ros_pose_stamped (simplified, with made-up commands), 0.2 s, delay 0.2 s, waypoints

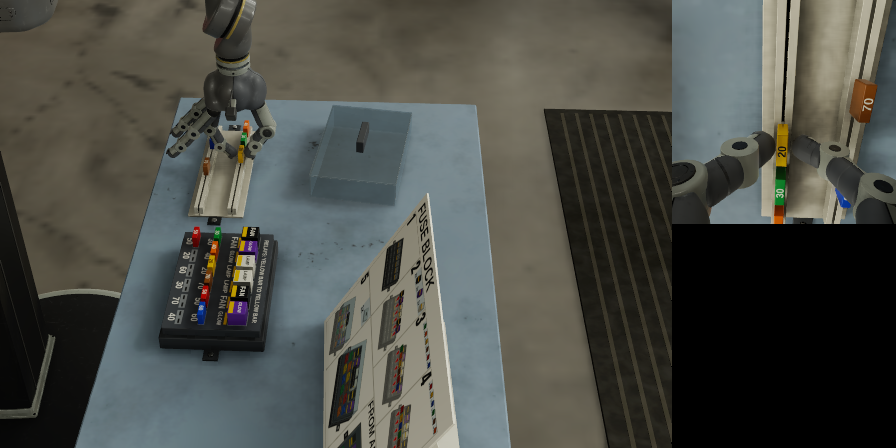R 451 -15 895, 0 0 -100, -100 9 0, 13, tips 0 -19 176, 30 121 160, 0 17 178, -30 125 157. Camera 574 -1607 2027, 3 77 -64, 100 -4 0
pose: {position: {x: 0.4509, y: -0.0148, z: 0.8948}, orientation: {x: -0.674, y: 0.739, z: 0.000, w: 0.002}}
gripper: {position: 0.0128}
thumb: {thumb_x: 0.0000, thumb_y: -0.0193, thumb_z: 0.1756}
index: {index_x: 0.0303, index_y: 0.1214, index_z: 0.1600}
middle: {middle_x: 0.0000, middle_y: 0.0168, middle_z: 0.1780}
ring: {ring_x: -0.0303, ring_y: 0.1249, ring_z: 0.1567}

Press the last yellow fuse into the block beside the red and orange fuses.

pose: {position: {x: 0.4509, y: -0.0148, z: 0.8948}, orientation: {x: -0.675, y: 0.738, z: 0.001, w: 0.002}}
gripper: {position: 0.0000}
thumb: {thumb_x: 0.0000, thumb_y: -0.0132, thumb_z: 0.1756}
index: {index_x: 0.0303, index_y: 0.1250, index_z: 0.1564}
middle: {middle_x: 0.0000, middle_y: 0.0092, middle_z: 0.1781}
ring: {ring_x: -0.0303, ring_y: 0.1243, ring_z: 0.1564}
